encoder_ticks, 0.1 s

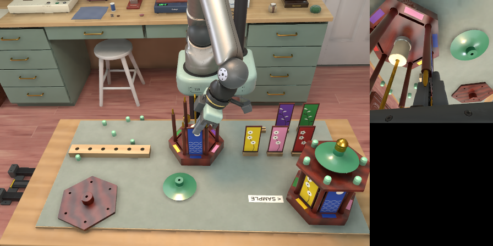R joints 7 24 20 111 -38 60 -55, 495 -15 159, -3 -42 -91, 100 0 -4, 3. Torso joints 519. Camera 1188 8 820, -74 -6 -67, -5 100 -4
2124,2324,2275,3309,1621,2734,1418,3,519

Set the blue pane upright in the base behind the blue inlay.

2121,2315,2272,3332,1610,2706,1441,0,519
